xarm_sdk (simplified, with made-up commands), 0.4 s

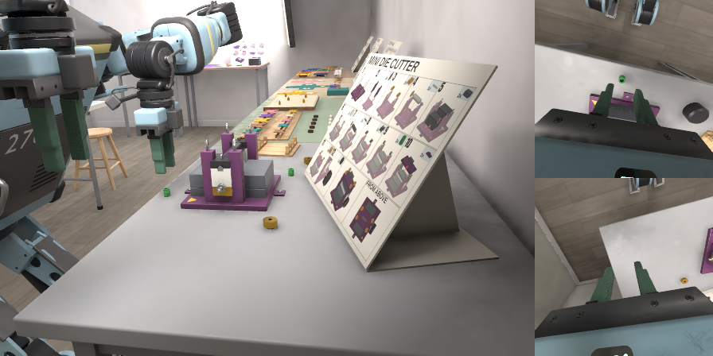R 370 -284 187, 0 -1 -100, 1 100 -1, 37. L 331 56 68, 0 0 -100, 0 100 0, 36. Base. Camera 689 -704 311, -18 93 -33, 98 17 -4
right.set_servo_cartesian([369.7, -284.5, 187.0, -179.7, 0.2, 179.3])
right.set_gripper_position(282)
left.set_servo_cartesian([331.1, 55.6, 68.3, 179.8, 0.0, 179.8])
left.set_gripper_position(275)
base.move(0.0, 0.0, 0.0)

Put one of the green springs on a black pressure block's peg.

right.set_servo_cartesian([369.6, -283.9, 186.9, -179.7, 0.2, 179.3])
left.set_servo_cartesian([327.6, 53.5, 50.9, 180.1, -0.1, 179.8])
base.move(0.1, 0.0, 0.0)
